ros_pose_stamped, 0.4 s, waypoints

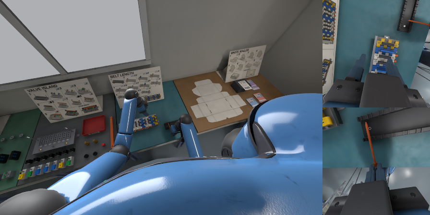R 321 -171 54, 0 27 -96, 1 -96 -27, 6. L 517 -20 143, 0 -27 -96, -100 -1 0, 54. Base. Camera 97 -19 848, 51 -14 -85, -27 -96 0
right_pose: {position: {x: 0.3209, y: -0.1708, z: 0.0539}, orientation: {x: -0.991, y: -0.003, z: 0.002, w: 0.136}}
right_gripper: {position: 0.0065}
left_pose: {position: {x: 0.5171, y: -0.0199, z: 0.1434}, orientation: {x: 0.703, y: -0.698, z: 0.097, w: 0.097}}
left_gripper: {position: 0.0537}
base: {forward: 0.0000, left: 0.0000, turn_left: 0.000}

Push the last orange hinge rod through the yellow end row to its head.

right_pose: {position: {x: 0.3220, y: -0.0646, z: 0.0498}, orientation: {x: -0.977, y: 0.000, z: 0.001, w: 0.215}}
right_gripper: {position: 0.0005}
left_pose: {position: {x: 0.5170, y: -0.0195, z: 0.1435}, orientation: {x: 0.703, y: -0.698, z: 0.097, w: 0.097}}
